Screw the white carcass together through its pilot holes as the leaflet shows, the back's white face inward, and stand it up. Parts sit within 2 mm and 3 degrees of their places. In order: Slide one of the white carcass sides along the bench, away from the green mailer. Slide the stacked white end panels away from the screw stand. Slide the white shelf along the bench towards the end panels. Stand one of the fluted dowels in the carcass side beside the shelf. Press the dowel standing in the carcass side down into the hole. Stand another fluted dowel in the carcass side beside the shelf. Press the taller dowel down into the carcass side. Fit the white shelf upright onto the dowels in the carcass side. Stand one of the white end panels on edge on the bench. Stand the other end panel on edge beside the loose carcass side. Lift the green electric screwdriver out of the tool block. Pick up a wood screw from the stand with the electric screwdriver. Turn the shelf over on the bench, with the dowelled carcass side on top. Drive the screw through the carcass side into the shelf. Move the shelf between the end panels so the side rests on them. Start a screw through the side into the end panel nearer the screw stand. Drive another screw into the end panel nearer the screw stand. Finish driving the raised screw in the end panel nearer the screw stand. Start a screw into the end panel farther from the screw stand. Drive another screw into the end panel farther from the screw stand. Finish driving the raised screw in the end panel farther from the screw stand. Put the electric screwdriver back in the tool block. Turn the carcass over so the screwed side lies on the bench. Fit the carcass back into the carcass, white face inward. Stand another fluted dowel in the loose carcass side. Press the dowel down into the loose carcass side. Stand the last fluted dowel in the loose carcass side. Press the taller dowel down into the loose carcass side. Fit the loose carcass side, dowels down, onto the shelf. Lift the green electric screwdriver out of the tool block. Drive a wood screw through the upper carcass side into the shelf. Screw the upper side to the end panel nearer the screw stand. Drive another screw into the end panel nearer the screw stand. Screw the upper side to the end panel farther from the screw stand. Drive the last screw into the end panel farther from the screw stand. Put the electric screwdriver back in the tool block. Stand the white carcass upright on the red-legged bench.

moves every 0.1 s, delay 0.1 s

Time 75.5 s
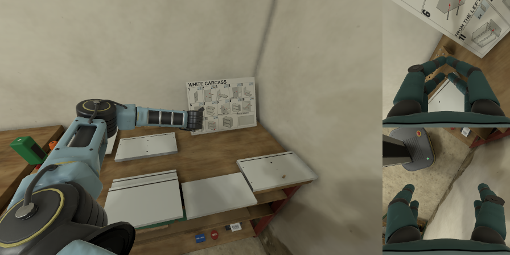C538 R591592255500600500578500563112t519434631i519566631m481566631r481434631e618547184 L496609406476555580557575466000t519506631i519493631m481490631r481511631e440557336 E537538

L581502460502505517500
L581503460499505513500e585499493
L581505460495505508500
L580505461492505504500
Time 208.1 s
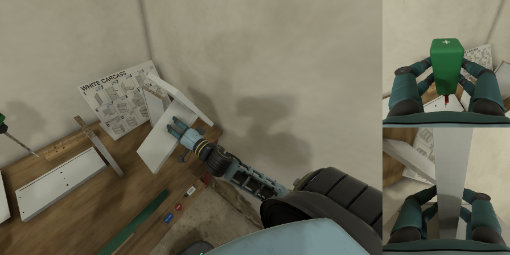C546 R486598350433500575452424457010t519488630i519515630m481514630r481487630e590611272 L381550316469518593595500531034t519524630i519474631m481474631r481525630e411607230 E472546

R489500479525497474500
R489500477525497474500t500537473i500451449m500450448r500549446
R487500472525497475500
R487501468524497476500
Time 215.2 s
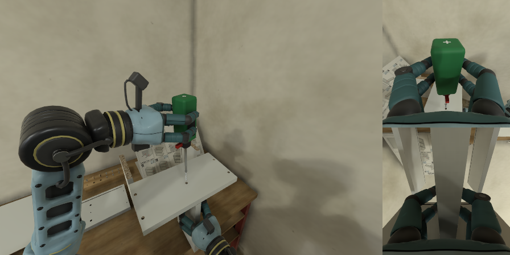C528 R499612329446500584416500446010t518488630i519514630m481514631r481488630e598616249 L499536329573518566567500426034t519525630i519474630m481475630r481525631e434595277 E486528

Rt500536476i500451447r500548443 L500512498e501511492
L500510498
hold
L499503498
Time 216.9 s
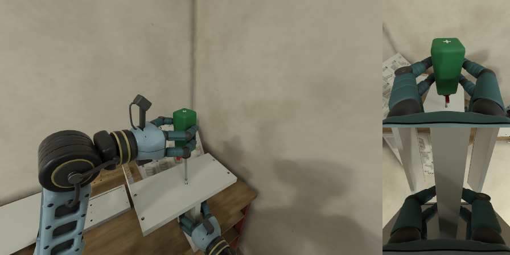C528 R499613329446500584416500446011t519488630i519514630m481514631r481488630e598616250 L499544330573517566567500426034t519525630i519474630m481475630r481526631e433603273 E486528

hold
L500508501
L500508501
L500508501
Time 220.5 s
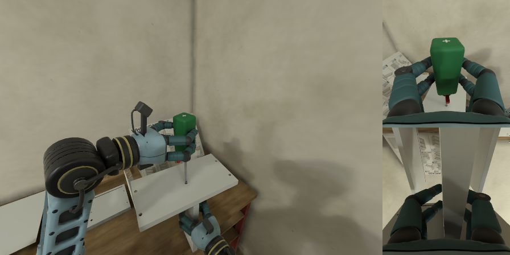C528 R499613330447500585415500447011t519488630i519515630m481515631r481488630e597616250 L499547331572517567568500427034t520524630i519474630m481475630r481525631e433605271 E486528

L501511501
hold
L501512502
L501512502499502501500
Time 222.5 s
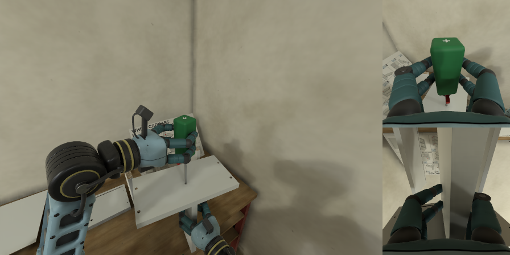C528 R499613330447500585415500447011t519489630i519515630m481515631r481489629e597617250 L499549331572517568568501427034t520524630i519474630m481475630r481525631e433606270 E486528

L501513502
L501514502
hold
hold
R500499501500500500500 L500500501500500500500
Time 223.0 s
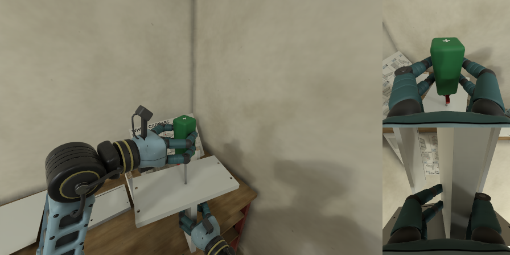C528 R499613330448500585415500448011t519489630i519516630m481515631r481489629e597617250 L499549331572517567568501427034t520524630i519474630m481475630r481525631e432607270 E486528

hold
hold
hold
hold
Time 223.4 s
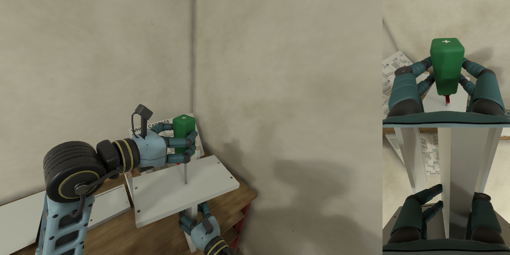C528 R499612329449500586414500449011t519489630i519515630m481515631r481489629e596617249 L498548330571517568569501428034t519524630i519474630m481475630r481525631e432606269 E486528

Ri500450442r500547446
hold
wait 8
L501496499500501500500
L502490498499501501500
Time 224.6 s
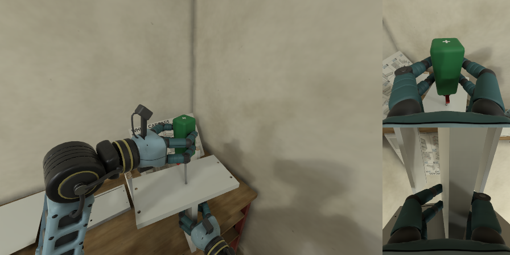C528 R499613329448500586414500448011t519489630i519515630m481515631r481489629e596617249 L498548330571517568569501428034t519524630i519474630m481475630r481525631e432606269 E486528

L502483498
L501477497
L501475497
L500476497e506483513
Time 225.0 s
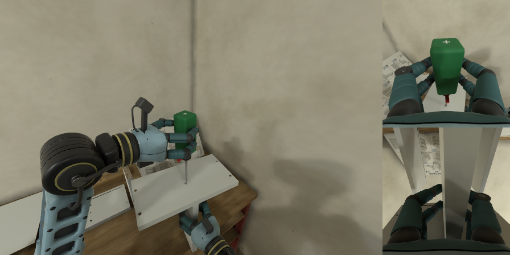C528 R499612329448500585415500448011t519489630i519515630m481515631r481489629e597617249 L499544330572519567568501427034t519524630i519474630m481475630r481525631e433602272 E486528

L500480497
L500484497
hold
Ri500451441m500448443r500547447 L499494498
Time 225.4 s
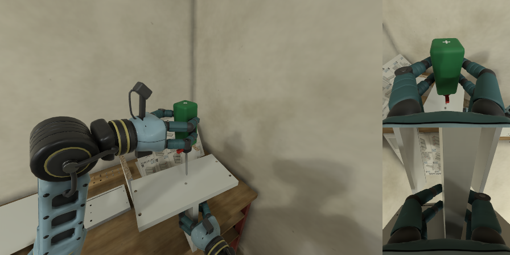C528 R499613329448500585415500448011t519489630i519515630m481515631r481489629e597616248 L499538330572519567568501427034t519524630i519474630m481475630r481525631e434598276 E486528

hold
hold
hold
R499494498 L491499501
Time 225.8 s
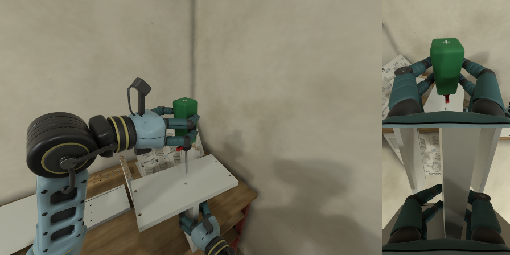C528 R499613329448500585415500448011t519489630i519515630m481515631r481489629e597617249 L499537330572519567568501427034t519524630i519474630m481475630r481525631e435597276 E486528

R498490500 L481498505
R496485503 L465498511
R492483508 L452496516e481500496
R487485516500499500500 L439496521e477498496
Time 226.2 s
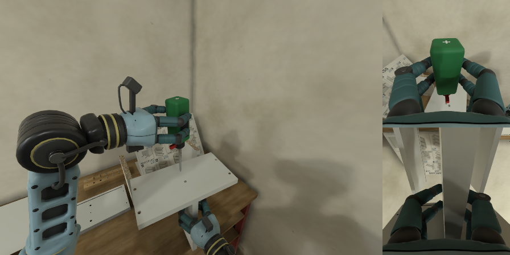C528 R499611330448501585415500448011t519489630i519515630m481515631r481489629e596617250 L493537332572519567568501427034t519524630i519474630m481475630r481525631e432597276 E486528

R482488523500498500500 L429495525e475495496
R479491530501497500500 L423495528e471492496
R476493534 L419495530e472488497
R475494536501497500500 L418495530500499500500e472484499
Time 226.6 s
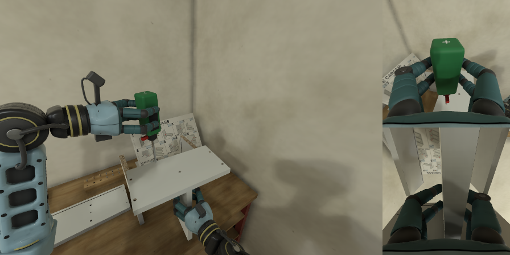C528 R494608337446501584416500446011t519489630i519515630m481515631r481489629e593618257 L472536341572519567568501427034t519524630i519474630m481475630r481525631e425596274 E486528

R475495536 L418494529e474480500
R475496536500497500500m500448442r500547448 L421494527e475477501
R475496536 L426494526e478474502
R476498536500497501500 L434495523
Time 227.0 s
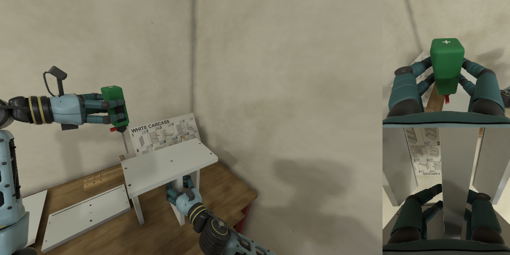C528 R486607349444501583417500444011t519488630i519515630m481515631r481489629e585619268 L447534350572519567568500427034t519524630i519474630m481475630r481525631e417590274 E486528

R476498536500497501500 L442496520
R478499534500497501500 L452496516
R481500532500497500500 L462496513
R484501528 L472497509
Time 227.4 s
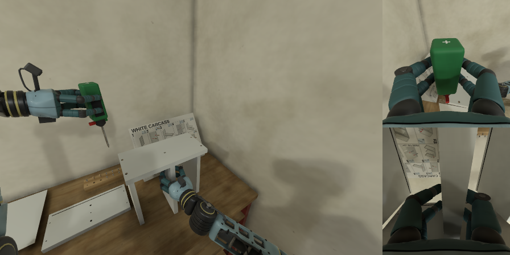C528 R478607361442501581419500442011t519488630i519515630m481515631r481489629e577619277 L429534357572519567568500427034t519524630i519474630m481475630r481525631e411582274 E486528

R487500523501498500500 L481497506
R491500518 L489498502
R494499512500498501500
R497499507
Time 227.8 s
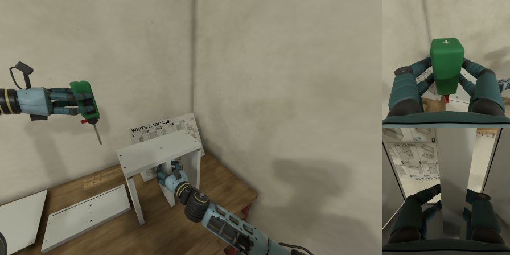C528 R474608368440501580420500440011t519488630i519515630m481515631r481488630e572617282 L422533360572519567568500427034t519524630i519474630m481475630r481525631e408577274 E486528

hold
hold
R501497498501500500500
R501497498
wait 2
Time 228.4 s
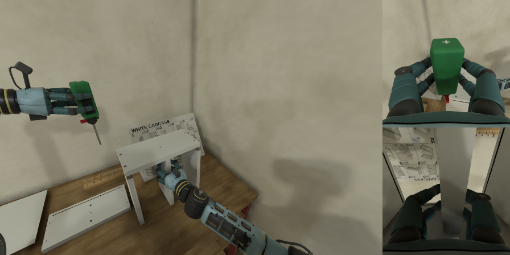C528 R473609370439501579421500439011t519488630i519515630m481515631r481488630e571616284 L422533360572519567569500427034t519524630i519474630m481475630r481525631e408577274 E486528

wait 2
L503497498
L504497498
hold
L503498497
hold
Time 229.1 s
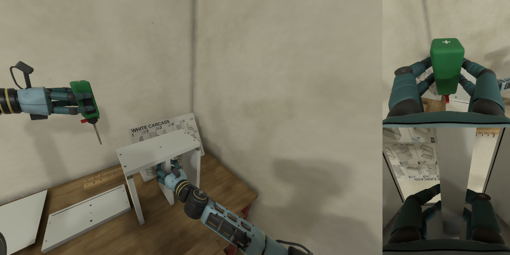C528 R473609370439500579421500439011t519488630i519515630m481515631r481488630e570616284 L422533360572519567569500427034t519524630i519474630m481475630r481525631e408577274 E486528

hold
hold
R502500498500501500500
R502502497
R502505497500502501500
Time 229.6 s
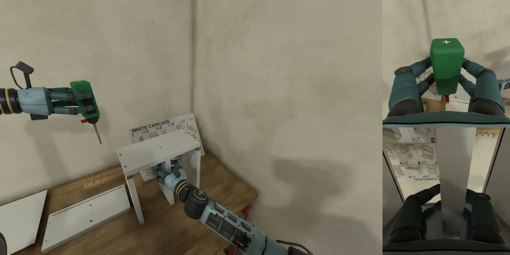C528 R473609370439501579421500439011t519488630i519515630m481515631r481488630e570616284 L422533360572519567569500427034t519524630i519474630m481475630r481525631e408577274 E486528

R502505497
R502505498
R502504498
hold
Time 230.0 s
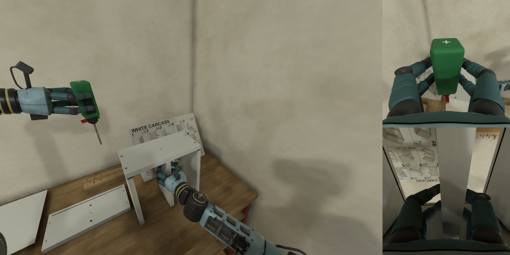C528 R473611370440500580420499440011t519488630i519515630m481515631r481488630e569618282 L422533360572519567569500427034t519524630i519474630m481475630r481525631e408577274 E486528

hold
Rt499535477i500452440m500449441r501548449
hold
hold
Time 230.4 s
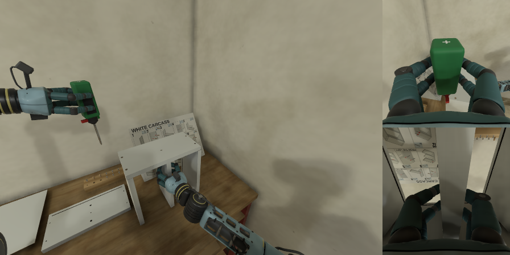C528 R473612370440500580420499440010t518488630i519514630m481515631r481488630e569619281 L422533360572519567569500427034t519524630i519474630m481475630r481525631e408577274 E486528

R501499498t500521490i501463473m501462474r501534477
Rt500502499i500496499m500496499r500504498
Rt500499499i500503500m500503500r500499499
R501498498500501500500t500497499i500505500m500505500r500497499
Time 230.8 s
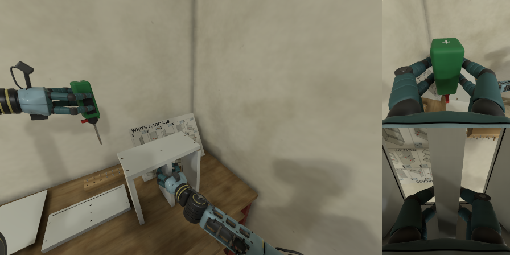C528 R473612370440500580420499440013t518486631i519515630m481515631r481486631e569619280 L422533360572519567569500427034t519524630i519474630m481475630r481525631e408577275 E486528

R501499499t500491500i500510500m500509500r500492500
Rt500486501i500514501m500512500r500487501
Rt500489501i500508501m500508500r500489501
Rt500495501
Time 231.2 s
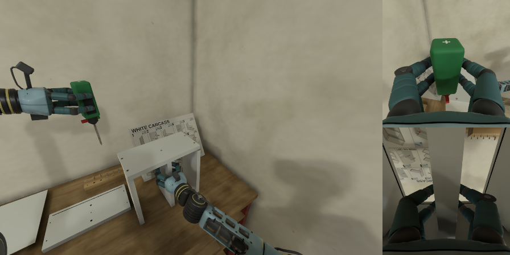C528 R473612370441500581419500441035t518475631i519526631m481525631r481477631e568619281 L422533360572519567569500427034t519524630i519474630m481475630r481525631e408577275 E486528

Rt500499500
Rr500499500
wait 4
R502499499
hold
hold
hold
Rt500505500i500496500m500495500r500504500
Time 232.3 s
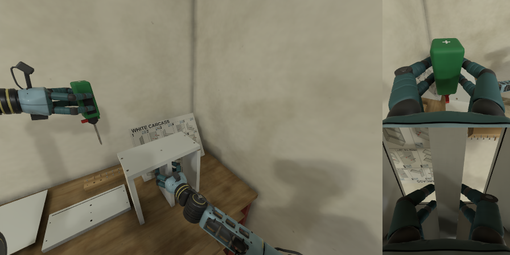C528 R474612370441500581419499441039t518473631i519527631m481527631r481473631e568619281 L422533360572519567569500427034t519524630i519474630m481475630r481525631e408577275 E486528

Ri500495500
Rt500505500m500495500r500505500
Rt500505500i500495500m500495500r500504500
Rt500505500i500496500m500495500r500504500
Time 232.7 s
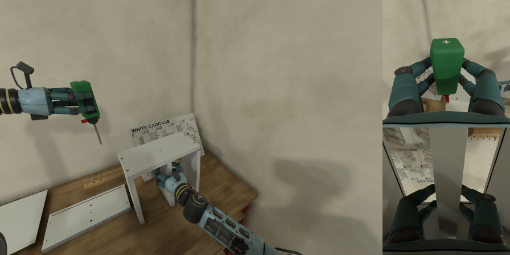C528 R474612370441500581419499441029t518478631i519523631m481523631r481477631e568619281 L422533360572519567569500427034t519524630i519474630m481475630r481525631e408577275 E486528

Rt500505500i500496500m500495500r500504500
Rt500505500i500496500m500495500r500504500
Rt500505500i500496500m500495500r500504500 Lt500459475i499556454m499555453r499445453
Rt500505500i500496500m500499500r500504500
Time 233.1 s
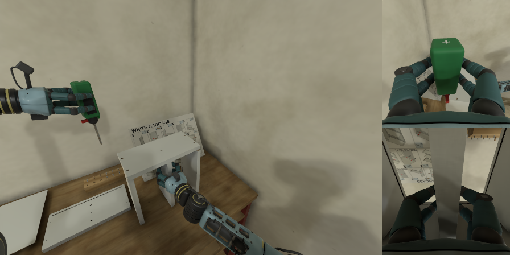C528 R474612370441500581419499441019t518484631i519519631m481518631r481481631e568619281 L422533360572519567569500427034t519524630i519474630m481475630r481525631e408577275 E486528

Rt500501500i500496500m500501500r500499500
Rt500501499i500499500m500498499r500499500
Rt500516493i500478490m500475489r500522490
Rt500531481i500458470m500456469r500543471
Rt500540468i500449448m500449448r500550450
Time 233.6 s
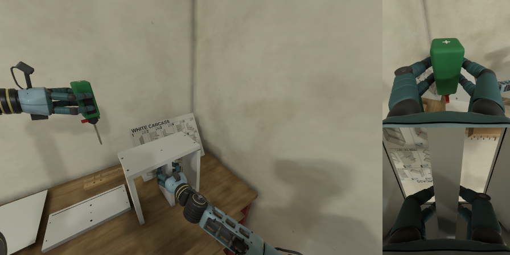C528 R474612370441500581419500441014t518486631i519515631m481515631r481485630e568619281 L422533360572519567569500427034t519524630i519474630m481475630r481525631e408577275 E486528

Ri500451449r500548452
Rt500538470i500451449
hold
Rt501537471
R501498499500500500500
hold
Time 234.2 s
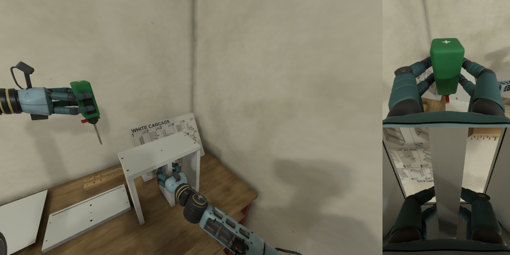C528 R474612370441500581419500441010t519488630i519514630m481514630r481488629e568619281 L422533360572519567569500427034t519524630i519474630m481475630r481525631e408577275 E486528

hold
R501496499
R501493499
R501493498500501500500
R500493498500503501500
R500495497500504501500
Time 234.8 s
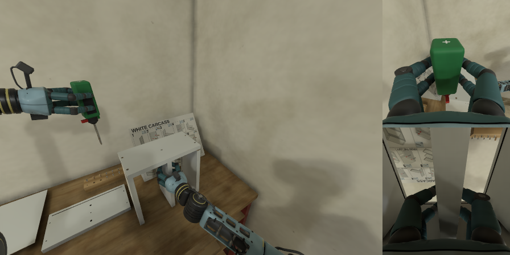C528 R474612370441500581419500441010t519488629i519514630m481514630r481488629e569618281 L422533360572519567569500427034t519524630i519474630m481475630r481525631e408577275 E486528

R500496497500504501500
hold
R501496498500502500500
hold
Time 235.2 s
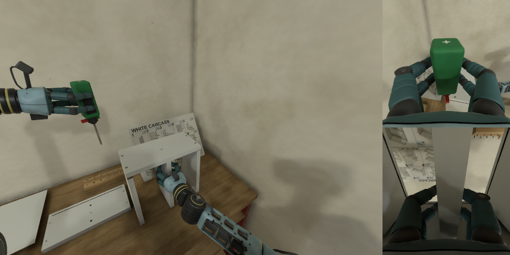C528 R474611370444500583417500444010t519488629i519514630m481514630r481488629e567619280 L422533360572519567569500427034t519524630i519474630m481475630r481525631e408577275 E486528

R501497498
R501497498
hold
Rt499537472i500450448m500450448
hold
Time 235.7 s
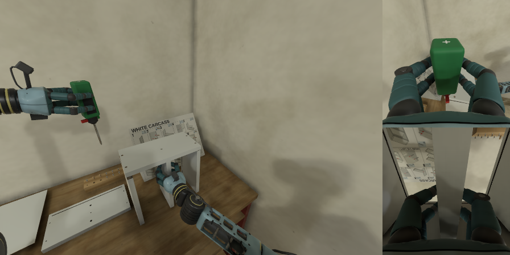C528 R474611370445501584416500445010t519488629i519514630m481514630r481488629e567619280 L422533360572519567569500427034t519524630i519474630m481475630r481525631e408577274 E486528

R501497498502499501500
hold
R501498498503498500500
R501499498
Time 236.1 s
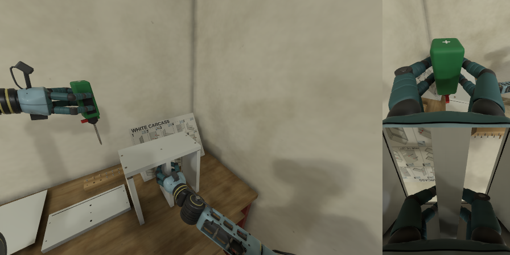C528 R473611370445500583417500445010t518488630i519514630m481514630r481488629e566620279 L422533360572519567569500427034t519524630i519474630m481475630r481525631e408577274 E486528

R501501498
R501501499
hold
R501499498
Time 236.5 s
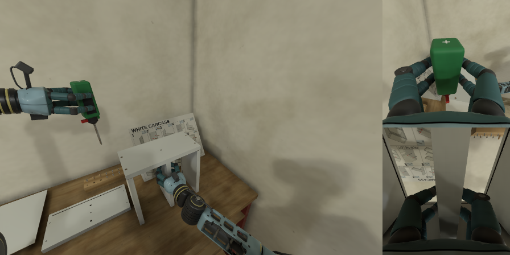C528 R473612370444499583417501444010t518488630i519514630m481514630r481488629e566620279 L422533360572519567569500427034t519524630i519474630m481475630r481525631e408577274 E486528

R501498498
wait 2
Rt500521489i500467480m500467480r500530481
Rt500501500i500501500m500499500r500499500
Rt500498500i500502500m500502500r500498500
Rt500496500i500504500m500504500r500496500
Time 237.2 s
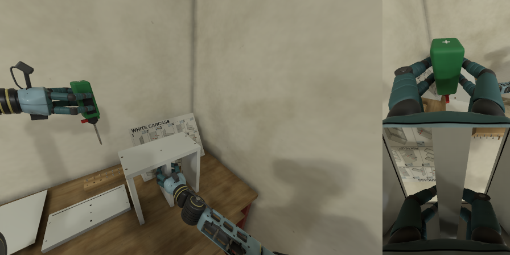C528 R473612370444499583417501444012t518487630i519515630m481515631r481487630e566620279 L422533360572519567569500427034t519524630i519474630m481475630r481525631e408577275 E486528

Rt500489500i500510500m500510499r500490500
Rt500487501i500512500m500512500r500487501
Rt500490501i500508500m500508500r500490501
Ri500503500
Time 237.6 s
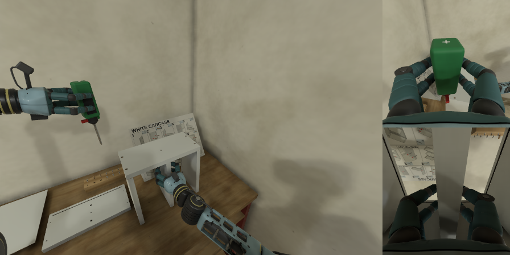C528 R473612370444498583417501444031t519477630i519524631m481523631r481478630e566620279 L422533360572519567569500427034t519524630i519474630m481475630r481525631e408577275 E486528

Rt500499500
hold
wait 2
E509501
E532505
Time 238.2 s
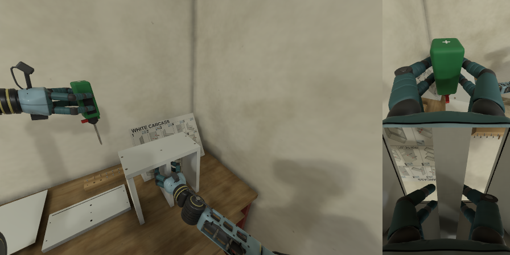C528 R473612370444499583417501444038t519473631i519527631m481527631r481473631e566620279 L422533360572519567568500427034t519524630i519474630m481475630r481525631e408577275 E486528

E565510
E594516
E607518
E599517
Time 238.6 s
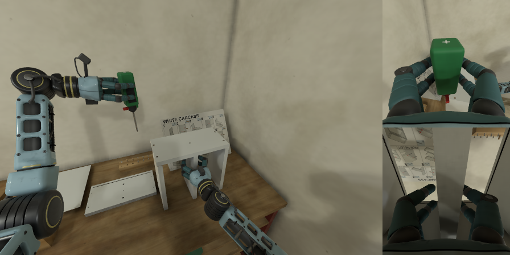C530 R510611373467499594406501467038t519473631i519527631m481527631r481473631e577619261 L459532377586519547547500412034t519524630i519474630m481475630r481525631e423576298 E501530

E571512
hold
hold
hold
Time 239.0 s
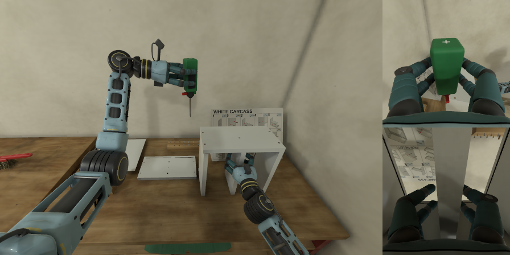C533 R552610365496499600400501496038t519473631i519527631m481527631r481473631e583618238 L503531383596519519520500402034t519524630i519474630m481475630r481525631e446575318 E518533

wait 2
Li499556454m499555453r499445453
Li499556454m499555453r499445453
R500499494 L497499500500497500500i499556454m499555453r499445453
R500499489 L493500504500492501500i499556454m499555453r499445453
R501499481 L485502510500483501500i499556454m499555453r499445453e494513496
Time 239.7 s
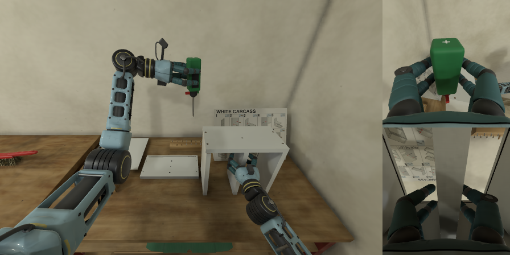C533 R553610364497499600400501497038t519473631i519527631m481527631r481473631e583618237 L505531384596519520520500402034t519524630i519474630m481475630r481525631e447575319 E518533

R502499473 L478505516500476501500i499556454m499555453r499445453
R502500465 L470512524500468501500i499556454m499555453r499445453
R502499460 L463519531500463501500i499556454m499555453r499445453
R501500459 L460529538500461501500i499556454m499555453r499445453e485530486
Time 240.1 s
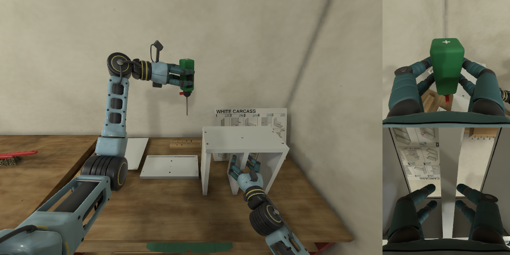C533 R554610356497499600400501497038t519473631i519527631m481527631r481473631e585619232 L498534390588520543544500410034t519524630i519474630m481475630r481525631e444580317 E518533

R501500460 L459538542501462501500i499556454m499555453r499445453e489530485
R502500464 L462547545501465501500i499556454m499555453r499445453e494530484
R502500469 L465554546501468501500i499556454m499555453r499445453e498529484
R502500475 L471561546502472500500i499556454m499555453r499445453e503527484
